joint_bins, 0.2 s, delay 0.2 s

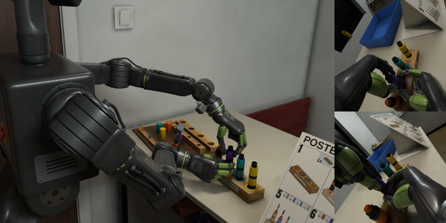R joints 41 -7 -69 58 140 100 1, 591 -38 821, 96 -7 -27, -8 -100 0, 17, tips 15 30 124, 24 62 125, 7 62 125, -10 43 56, -22 41 51. L joints 80 14 -88 65 81 -48 0, 597 -36 868, 0 0 -100, -61 79 0, 18, tips 16 -30 124, 24 -64 125, 6 -63 125, -10 -41 57, -21 -41 52. Torso joints 392. Base. Camera -164 -784 1405, 53 77 -36, 83 -56 2

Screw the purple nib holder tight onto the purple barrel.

128 128 128 128 128 128 128 7 128 128 128 128 128 128 128 128 128 128 128 128 128 128 128 127 105 146 75 154 91 38 8 127 131 129 128 127 128 128 127 129 128 128 128 128 128 128 128 128 128 128
